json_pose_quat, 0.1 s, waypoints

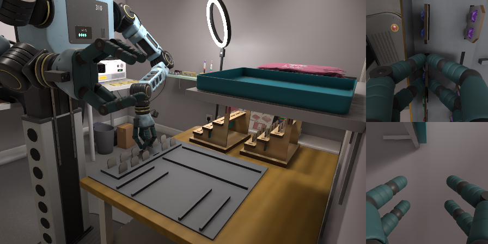R 552 -390 403, 99 14 -1, 1 0 100, 48, tips 18 -32 131, 19 32 131, -19 32 131, -19 -32 131. L 274 106 41, 12 -3 -99, 98 -18 12, 0, tips 19 7 131, 19 -8 131, -19 -8 131, -19 7 131. Base. Camera 785 -735 470, -36 88 -31, 92 40 5
{"right": {"position": [0.552, -0.390, 0.403], "rotation": [0.461, 0.466, 0.535, 0.533], "gripper": 0.048, "thumb": [0.018, -0.032, 0.131], "index": [0.019, 0.032, 0.131], "middle": [-0.019, 0.032, 0.131], "ring": [-0.019, -0.032, 0.131]}, "left": {"position": [0.274, 0.106, 0.041], "rotation": [0.049, 0.767, 0.638, 0.039], "gripper": 0.000, "thumb": [0.019, 0.007, 0.131], "index": [0.019, -0.008, 0.131], "middle": [-0.019, -0.008, 0.131], "ring": [-0.019, 0.007, 0.131]}, "base": [0.000, 0.000, 0.000]}

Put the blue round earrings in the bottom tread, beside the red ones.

{"right": {"position": [0.552, -0.389, 0.403], "rotation": [0.461, 0.466, 0.535, 0.534], "middle": [-0.019, 0.033, 0.131]}, "left": {"rotation": [0.049, 0.768, 0.638, 0.041], "thumb": [0.019, -0.003, 0.126], "index": [0.019, 0.007, 0.123], "middle": [-0.019, 0.009, 0.123], "ring": [-0.019, -0.008, 0.123]}}
